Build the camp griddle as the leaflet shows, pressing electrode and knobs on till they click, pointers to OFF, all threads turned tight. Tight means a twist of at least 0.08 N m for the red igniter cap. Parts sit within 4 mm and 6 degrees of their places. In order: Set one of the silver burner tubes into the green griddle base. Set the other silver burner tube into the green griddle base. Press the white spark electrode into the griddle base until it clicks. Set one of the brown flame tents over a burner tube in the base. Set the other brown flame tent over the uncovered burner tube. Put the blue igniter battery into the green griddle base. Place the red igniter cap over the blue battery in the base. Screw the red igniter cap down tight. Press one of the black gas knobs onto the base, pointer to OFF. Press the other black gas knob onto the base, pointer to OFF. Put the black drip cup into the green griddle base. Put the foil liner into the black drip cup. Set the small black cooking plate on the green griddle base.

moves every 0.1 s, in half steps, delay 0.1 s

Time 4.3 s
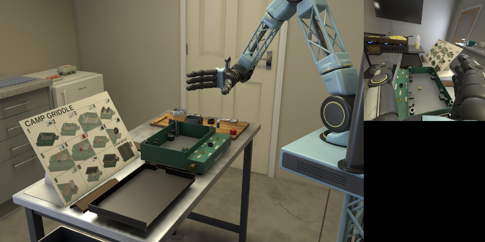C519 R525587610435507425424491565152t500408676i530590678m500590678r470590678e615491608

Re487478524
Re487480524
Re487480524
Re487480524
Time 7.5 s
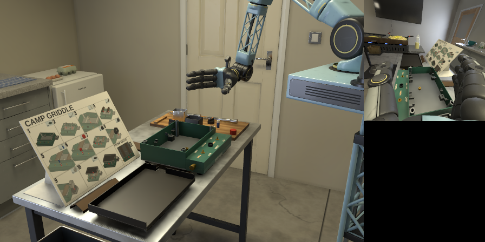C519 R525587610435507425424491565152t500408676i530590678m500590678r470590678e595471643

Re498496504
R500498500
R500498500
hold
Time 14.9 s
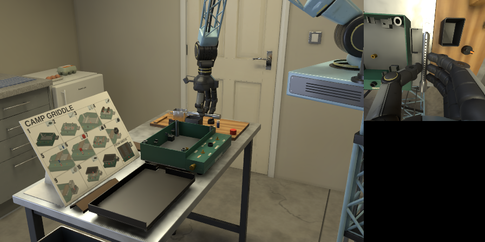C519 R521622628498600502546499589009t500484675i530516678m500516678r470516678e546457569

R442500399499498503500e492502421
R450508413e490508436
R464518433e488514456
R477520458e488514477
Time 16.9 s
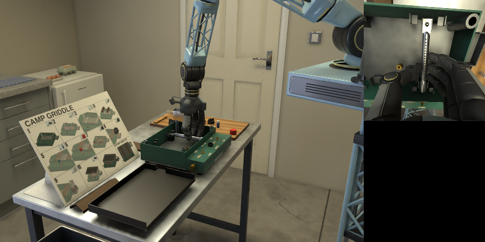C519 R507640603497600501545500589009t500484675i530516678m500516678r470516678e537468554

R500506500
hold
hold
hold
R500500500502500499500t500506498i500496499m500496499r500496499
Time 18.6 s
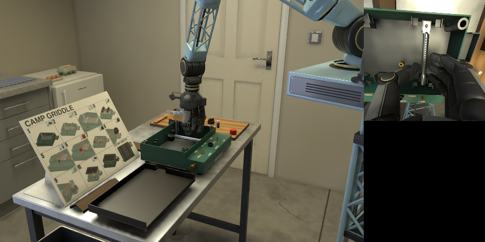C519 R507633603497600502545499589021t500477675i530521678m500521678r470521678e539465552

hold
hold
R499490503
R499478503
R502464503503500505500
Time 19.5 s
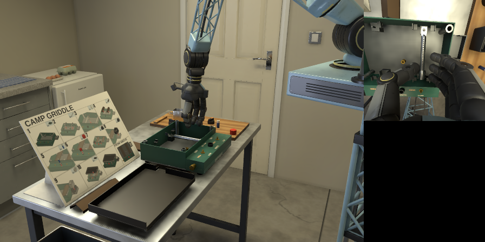C519 R507624605492600506545499589025t500475675i530523678m500523678r470523678e544456551

R501496509506500506500e508490509
R502496508506500506500e508490509
R502498508504500507500e512488523
R501498509504500507500e516484535
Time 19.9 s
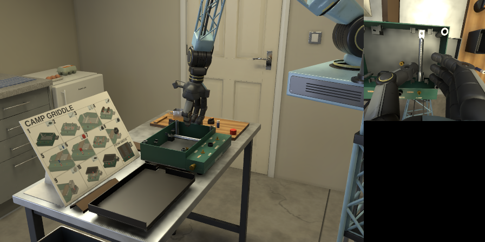C519 R507623607487599510545497589029t500473675i530525678m500525678r470525678e547454554

R502496508504500507500e517482536
R504494507504500507500e518482543
R504500507503500505500e524484563
R505504509503500505500
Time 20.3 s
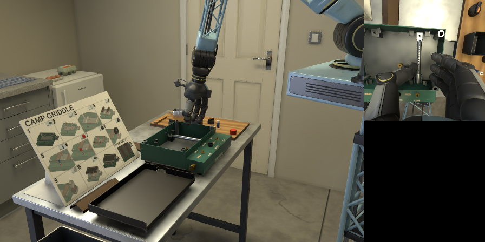C519 R507623608483598513546496589029t500473675i530525678m500525678r470525678e550450561

R502500508504500507500
R500490507505500509500
R502490511504500507500e544490597
R504498514503500505500e539500593
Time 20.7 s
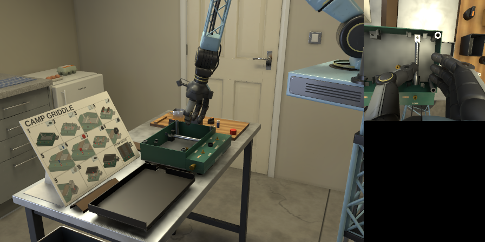C519 R508623610478596517546495589029t500473675i530525678m500525678r470525678e558447579

R503500512504500507500e540508595
R499496514505500509500e543508591
R499494517505500509500e536508572
R500498516505500509500e525510553
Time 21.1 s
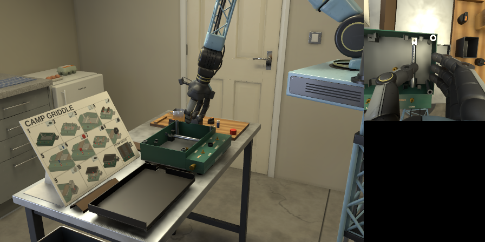C519 R508622613474594520546494588029t500473675i530525678m500525678r470525678e566448598

R501500513505500509500e521510543
R501498513505500509500e520510537
R502500515504500507500e517508532
R501500513504498507500e513508530
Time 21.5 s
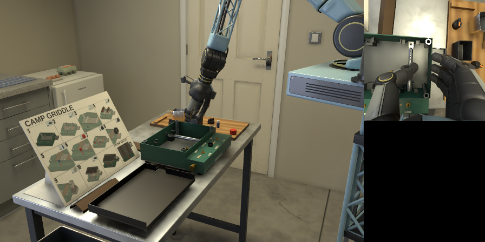C519 R508621617469592524547492588029t500473675i530525678m500525678r470525678e571450607

R502500515505500509500e512508528
R504500514505500509500e513510525
R504500514504500507500e511510522
R502500515505500509500e512510523
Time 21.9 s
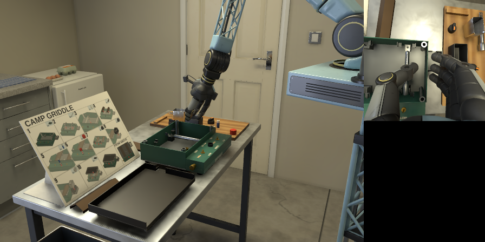C519 R509621620464589528547492588029t500473675i530525678m500525678r470525678e574451612

R503500540511500514500e523522549
R506502569515500521500
R509504593516500523500
R511506608512500521500
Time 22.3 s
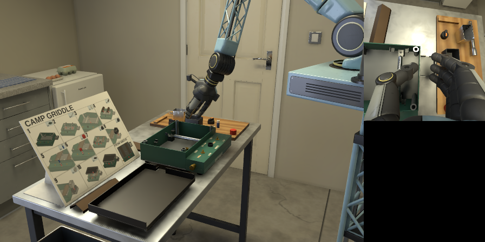C519 R509621628456583534548490587029t500473675i530525678m500525678r470525678e578456622

R511508619507500512500
R510510629501500502500
R510510629492500491500
R509512616486500480500
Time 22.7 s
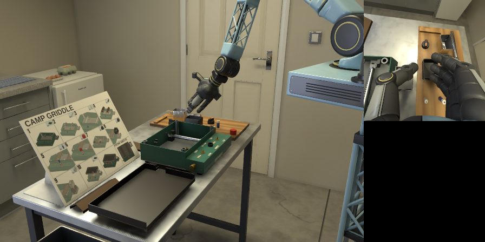C519 R512623653449577539549489587029t500473675i530525678m500525678r470525678e590463636

R506510604483500475500
R502508585482500474500
R501506567482500474500
R501506556482502474500
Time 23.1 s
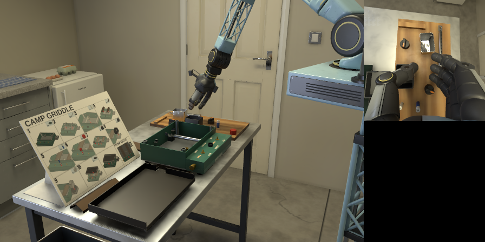C519 R514626676462588528547492588029t500473675i530525678m500525678r470525678e586461633

R499506552482502474500e418526449
R498508550481500472500e431544471
R503514552479500468500e440562489
R500516547478500467500e450574506
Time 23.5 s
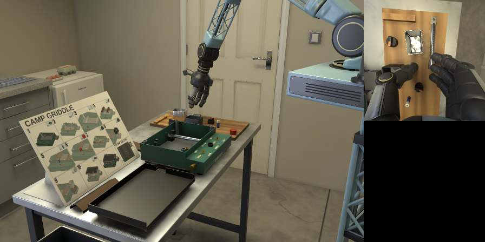C519 R514627687479597514546497589029t500473675i530525678m500525678r470525678e571467624

R500516535483500471500e466568513
R501512521489500481500
R502506508494500490500
hold
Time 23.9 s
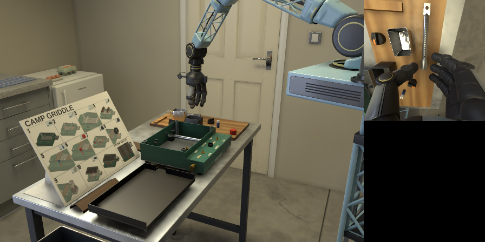C519 R515631694498600500546500589029t500473675i530525678m500525678r470525678e563480626

hold
hold
R501508497
R501520497501502502500
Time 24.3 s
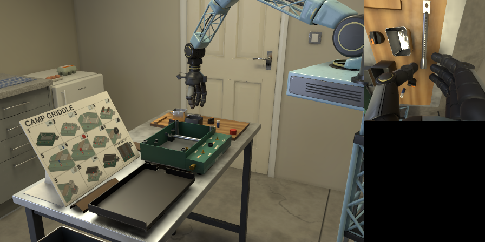C519 R515631694500600499545500589029t500473675i530525678m500525678r470525678e562481626

R500536496
R501548497503500501500
R499550498
R501544497
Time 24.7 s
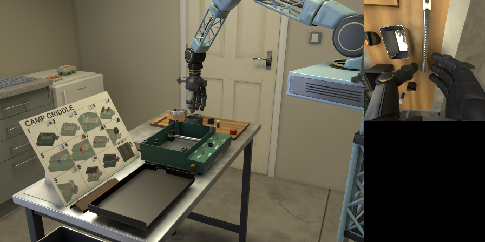C519 R515638694500600500546500589029t500473675i530525678m500525678r470525678e561485627

R500530500
R502518499
R500506500
hold
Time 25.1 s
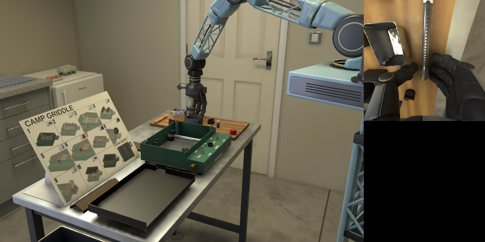C519 R515645694500600501546500589029t500473675i530525678m500525678r470525678e560491629

hold
R501500502t500502500i500497500m500497500r500497500
R501500502497498499500t500506500i500493500m500493500r500493500
R506498499t500509500i500494500m500490500r500494500
R513496495500500500500t500504500i500495500m500495500r500495500
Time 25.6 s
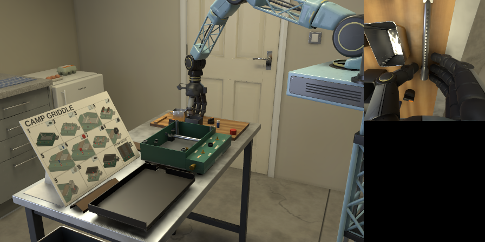C519 R515645694500600500545500589025t500474675i530522678m500523678r470523678e560491629

R527496486t500499500i500495500m500495500r500499500
R537494480t500502499i500499500m500498499r500498499
R542498480t500509497i500497499m500496498r500496498
R538500482t500515495i500496498m500494498r500493498
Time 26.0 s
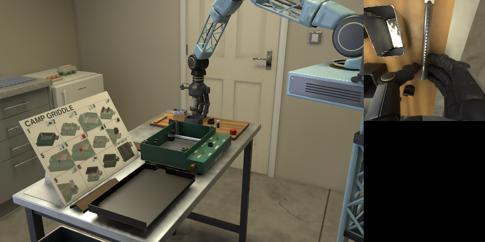C519 R520644691500600500545500589019t500476676i530517678m500518679r470520678e562487629

R527502486i500495498m500494498
R515502494t500514495i500494498m500492498r500492498
Ri500493497m500491497r500491497
hold
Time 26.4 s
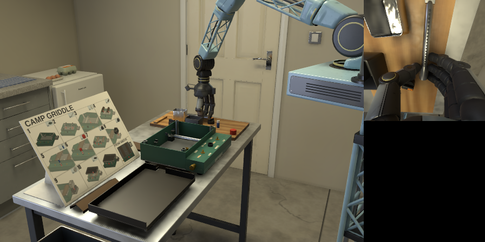C519 R526645688500600500545500589016t500479675i530517678m500518678r470519678e564483629

hold
R500498500t500507498i500497499m500496499r500496499
Rt500501500i500500501m500500501r500500501
Rt500499500i500501500m500501500r500501500
R502498499i500501500
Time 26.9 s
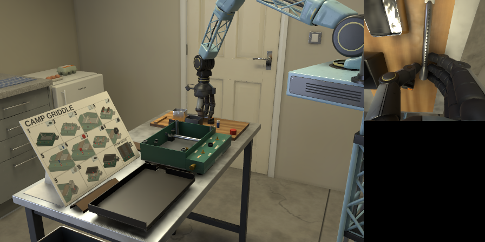C519 R526645688500600500545500589017t500479676i530518678m500519679r470520679e564483629

Rt500499499i500501499m500501499r500501499
R500498500i500502500
R493498504t500496500i500504500m500504500r500504500
R486498508t500497500m500503500r500503500
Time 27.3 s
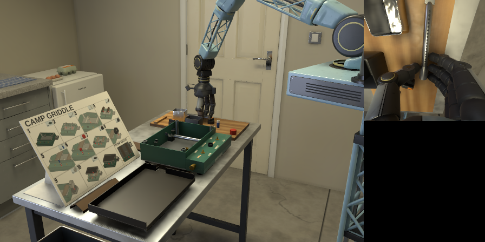C519 R526644688500600500545500589020t500477675i530519678m500520678r470522678e564483629

R475500513m500503500
R465502516i500502500m500502500
R462504518i500502500
R465504516t500501501i500500501m500499500r500498500
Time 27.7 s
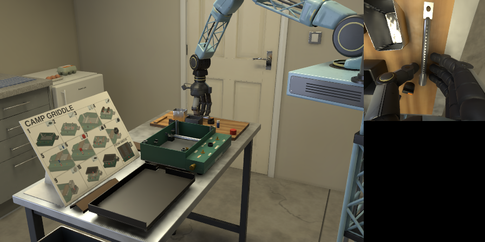C519 R520644691500600500545500589026t500475675i530522678m500524678r470524678e562486629

R477502512t500501500i500499500m500498499
R487502505t500505499i500496500m500495499r500496499
Rt500501500i500499500m500499500r500499500
hold
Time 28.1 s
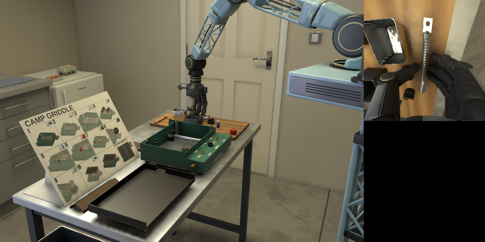C519 R516645693500600500545500589021t500476675i530521678m500521678r470522678e560490629

hold
Rt500501500i500498500m500498500r500498500
Rt500504500i500495500m500495500r500495500
Rr500495500
Rt500504500i500496500m500495500r500495500
Rt500501500i500499500m500499500r500499500
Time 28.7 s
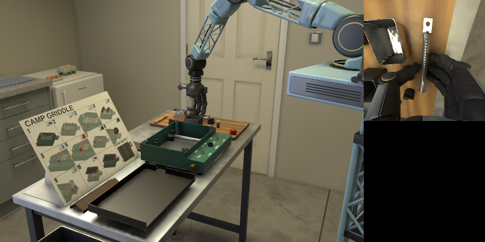C519 R516645693500600500545500589016t500479676i530518678m500518678r470518678e560490629

Rt500504499i500497499m500497499r500497499
Rt500510496i500495498m500495498r500495498
Rt500514494i500493497m500493497r500493497
R500498500
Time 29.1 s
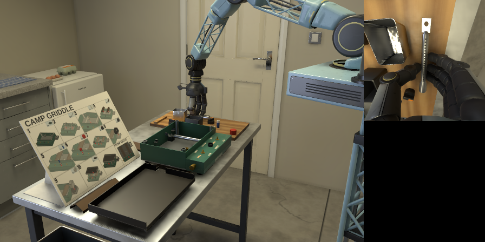C519 R516645693500600500545500589011t500481675i530516678m500516678r470516678e560490629

R500488500i500492498m500493498r500493498
R500474500t500512496
R500452500
R501436497i500493497m500493497
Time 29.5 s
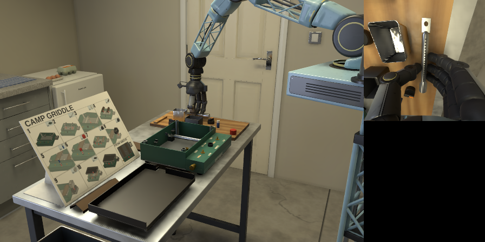C519 R516641693500600500545500589010t500482675i530515678m500515678r470516678e560488628

R497428488
R495432468
R487446435
R482460408
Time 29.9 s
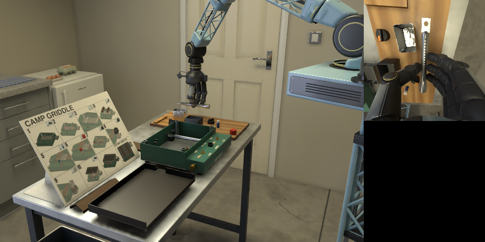C519 R515627689499600500545500589010t500482675i530515678m500515678r470516678e562477623

R478474390
R477482383500498500500
R477488379
R478490378
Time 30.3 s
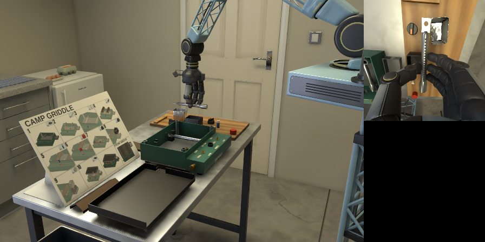C519 R510622665499600501545500589010t500482675i530515678m500515678r470516678e559465610

R478492378500500500500
R477494379
R477496379
R477496379
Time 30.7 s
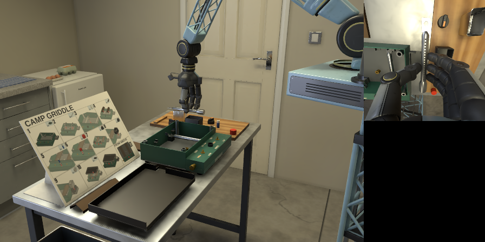C519 R504620639499600501545500589010t500482675i530515678m500515678r470516678e555458594

R477498379498498501500
R475498377
R477498379
R478500378500500500500
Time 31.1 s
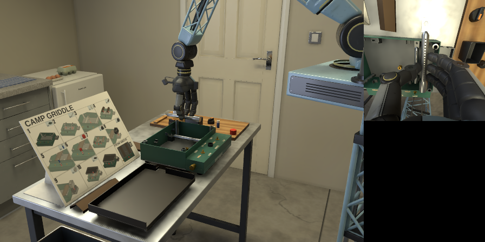C519 R498620613498600501544500590010t500482675i530515678m500515678r470516678e552454578

R478504378
R478506381
R479508387
R481510397
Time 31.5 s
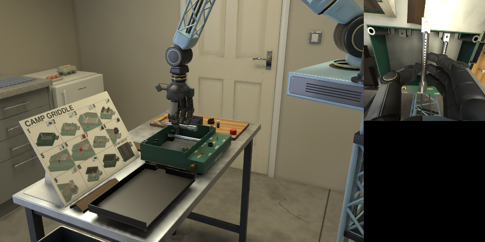C519 R493621587498600501544500590010t500482675i530515678m500515678r470516678e548453561

R484516419501498502500
R488522442
R493520469498500501500
R497514488
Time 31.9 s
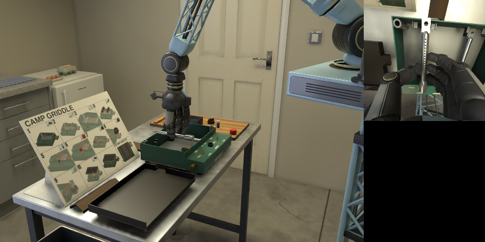C519 R490625571497600502543500590010t500482675i530515678m500515678r470516678e545455548

hold
hold
hold
hold
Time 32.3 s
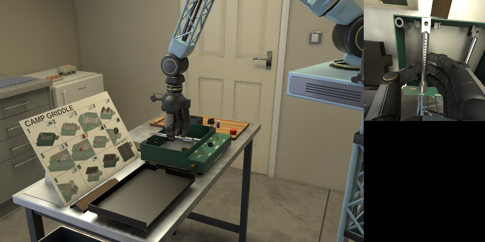C519 R490626570497600501544500590010t500482675i530515678m500515678r470516678e544456548

R500506500
R500514500
R502528499502500499500
R502538499
R499544498i500494498r500492497
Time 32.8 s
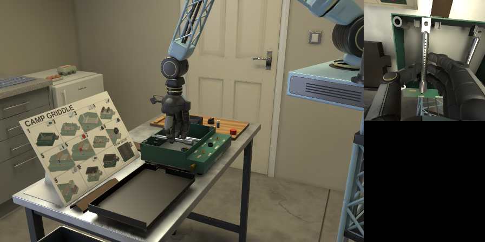C519 R490630570498600501544500590010t500482675i530515678m500515678r470516678e543459548

R500544500
R500536500
R500526500
R500516500
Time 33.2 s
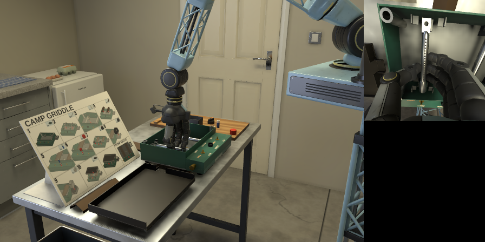C519 R490639570498600502544500590010t500482675i530515678m500515678r470515678e538466549

R503510501
R503508501
R502508499500500500500
hold
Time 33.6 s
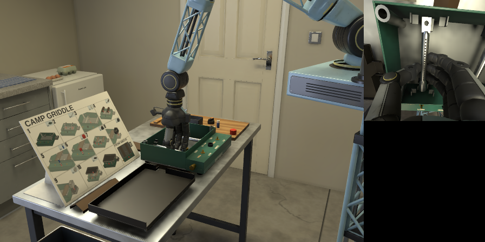C519 R489640570497600502544500590010t500482675i530515678m500515677r470515677e537467550

hold
R503506501t500506498i500497499m500497499r500497499
Rt500501500i500499500m500499500r500499500
Rt500499500i500501500m500501500r500501500
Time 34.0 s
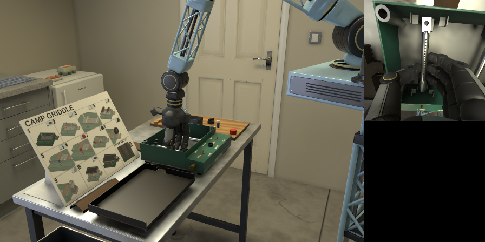C519 R489640570497600502544500590011t500481675i530515678m500515677r470515677e537467549

R502504499
Rt500500499i500501500m500502500r500502500
R500500500t500499500i500501500
R501494502t500497500i500504500m500504500r500504500
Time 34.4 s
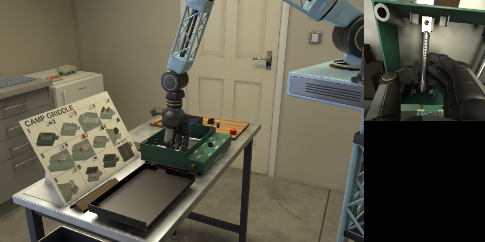C519 R490641570497600502544500590014t500480675i530517678m500517678r470517678e537467550

R501486502t500496500m500503500e507488508
R501474502t500497500
R500466500t500499500i500502500m500502500r500502500
R499468498r500502500
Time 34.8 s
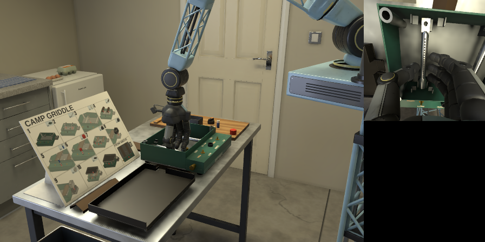C519 R490637570497600502544500590020t500476676i530520678m500520678r470520678e539465550

R502476499i500501500m500502500
R501486502i500501500
hold
hold
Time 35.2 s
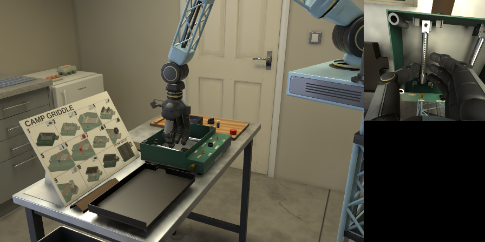C519 R490633570497600502544500590022t500476676i530521678m500522678r470522678e541461549

R500500500t500499500
R500500500
R500508500499500498500
R497518499
R496528500498500497500
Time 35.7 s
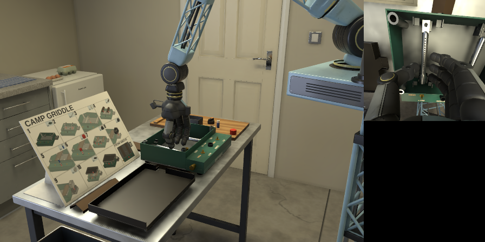C519 R490634570498600501544500590023t500476676i530522678m500522678r470522678e541461549

R497532499498500497500
R500528500
R500516500
hold
